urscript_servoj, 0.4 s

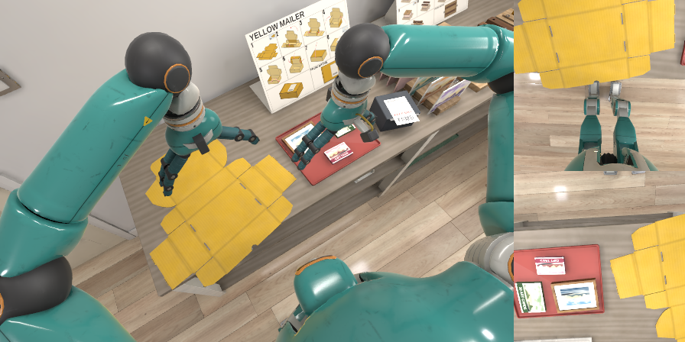R joints 99 71 -56 115 111 -104 -19, 377 -193 1120, 0 0 -100, 0 100 0, 126, tips 0 -97 130, 12 96 133, -12 96 133. L joints 115 47 -64 88 -69 107 -19, 436 68 1183, 0 0 -100, 0 -100 0, 126, tips 0 97 130, 12 -96 133, -12 -96 133. Torso joints 476. Base. Camera 158 70 1609, 45 -15 -88, -48 -87 -11
servoj([1.7274, 1.2308, -0.9828, 2.0157, 1.9459, -1.8144, -0.3246]) # right
rq_move(0) # right
set_thumb([0.000, -0.097, 0.130]) # right
set_index([0.012, 0.096, 0.133]) # right
set_middle([-0.012, 0.096, 0.133]) # right
servoj([2.0075, 0.8194, -1.1193, 1.5314, -1.2030, 1.8760, -0.3241]) # left
rq_move(0) # left
set_thumb([0.000, 0.097, 0.130]) # left
set_index([0.012, -0.096, 0.133]) # left
set_middle([-0.012, -0.096, 0.133]) # left
set_torso([0.476])
set_base([0.000, 0.000, 0.0000])

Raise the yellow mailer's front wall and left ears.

servoj([1.7032, 0.9361, -1.0991, 1.9569, 1.7814, -1.6987, -0.1573]) # right
set_thumb([0.000, -0.079, 0.143]) # right
set_index([0.012, 0.077, 0.145]) # right
set_middle([-0.012, 0.077, 0.145]) # right
servoj([2.0082, 0.8236, -1.1252, 1.5324, -1.2003, 1.8707, -0.3282]) # left
set_thumb([0.000, 0.077, 0.144]) # left
set_index([0.012, -0.076, 0.146]) # left
set_middle([-0.012, -0.076, 0.146]) # left
set_base([0.000, 0.000, -0.0001])
